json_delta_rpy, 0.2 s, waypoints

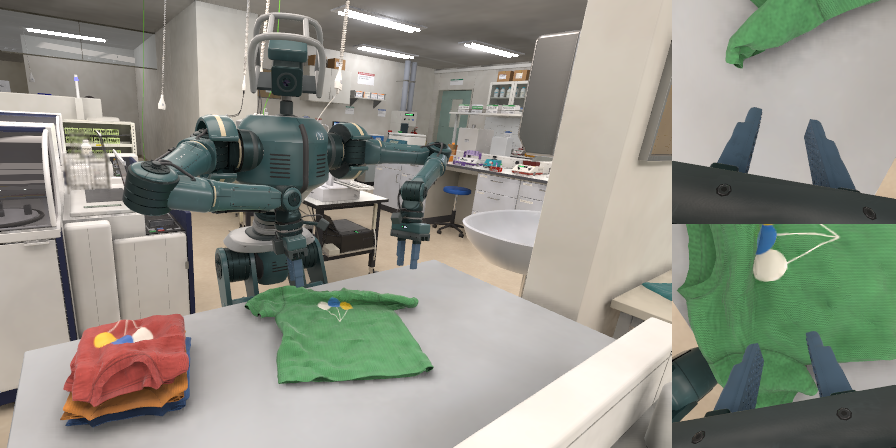R 285 -85 893, 11 13 -99, 98 -21 8, 41. L 335 250 898, 15 -12 -98, -99 -5 -15, 41. Base. Camera 1055 -506 1292, -79 55 -27, 55 83 6

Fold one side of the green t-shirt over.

{"right": {"position": {"x": 26.8, "y": 2.7, "z": 0.0}, "rotation": {"roll": 0.3, "pitch": 0.4, "yaw": -8.0}}, "left": {"position": {"x": -7.8, "y": -16.5, "z": 0.1}, "rotation": {"roll": 0.8, "pitch": 1.4, "yaw": 4.5}}, "base": {"forward": 0.0, "left": 0.1, "turn_left": 0.0}}
